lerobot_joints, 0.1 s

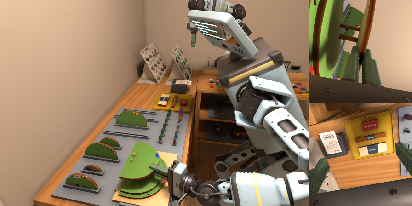R joints 26 142 42 105 149 -98 42, 352 -251 395, 0 0 -100, 0 100 0, 110. L joints 132 117 -128 117 33 24 -55, 428 492 92, 94 -34 -3, 3 -1 100, 7. Torso joints 354. Base. Camera 288 1016 635, 21 -86 -46, -97 -23 -2
{"right_j1.pos": 26.1, "right_j2.pos": 141.9, "right_j3.pos": 41.7, "right_j4.pos": 105.0, "right_j5.pos": 148.8, "right_j6.pos": -97.7, "right_j7.pos": 42.2, "right_grip.pos": 100, "left_j1.pos": 132.3, "left_j2.pos": 117.2, "left_j3.pos": -127.8, "left_j4.pos": 117.0, "left_j5.pos": 33.3, "left_j6.pos": 24.4, "left_j7.pos": -54.5, "left_grip.pos": 6, "t1.pos": 354.1, "forward.pos": 0.0, "left.pos": 0.0, "turn_left.pos": 0.0}

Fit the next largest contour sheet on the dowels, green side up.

{"right_j1.pos": 26.1, "right_j2.pos": 141.9, "right_j3.pos": 41.8, "right_j4.pos": 104.9, "right_j5.pos": 148.8, "right_j6.pos": -97.7, "right_j7.pos": 42.2, "right_grip.pos": 100, "left_j1.pos": 131.8, "left_j2.pos": 116.5, "left_j3.pos": -128.4, "left_j4.pos": 116.5, "left_j5.pos": 35.5, "left_j6.pos": 25.2, "left_j7.pos": -57.0, "left_grip.pos": 0, "t1.pos": 353.7, "forward.pos": 0.1, "left.pos": 0.1, "turn_left.pos": 0.0}
